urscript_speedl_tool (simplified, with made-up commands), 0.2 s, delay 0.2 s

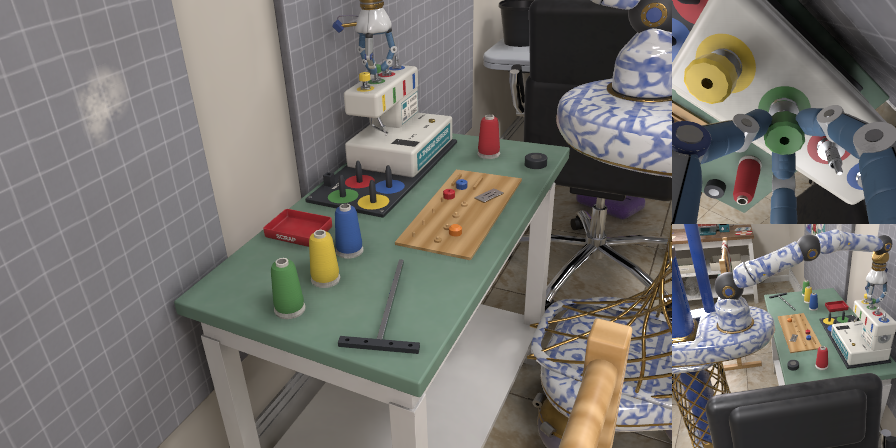R 57 471 1620, -1 100 0, 34 0 94, 20, tips 0 -18 146, 16 9 146, -16 9 146. Base. Camera 1470, -5 50 87, 100 10 0

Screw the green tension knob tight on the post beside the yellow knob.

speedl(in_tool([0.000, 0.003, 0.000, 0.00, 0.00, -0.27]), a=5)
rq_move(212)
set_thumb([0.000, -0.019, 0.006])
set_index([0.023, 0.015, 0.008])
set_middle([-0.021, 0.013, 0.008])
set_base([0.000, 0.000, 0.00])
